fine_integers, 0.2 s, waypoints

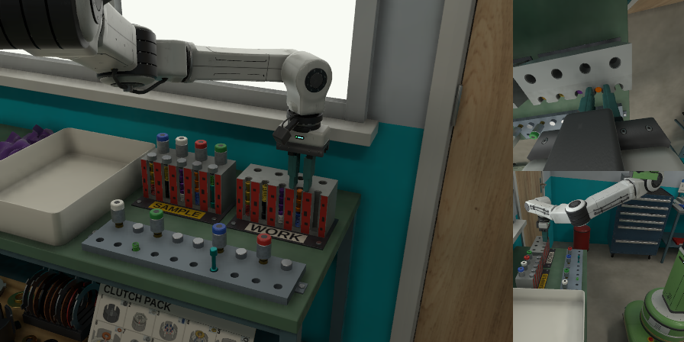R 854 -136 918, 0 0 -100, -1 -100 0, 19. Base. Camera -131 -412 1434, 84 32 -44, 36 -93 2
85378,-13613,91759,-31411,189,11,1903,0,0,0

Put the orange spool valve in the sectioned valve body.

85345,-13611,91779,-31432,129,11,1899,16,-17,1
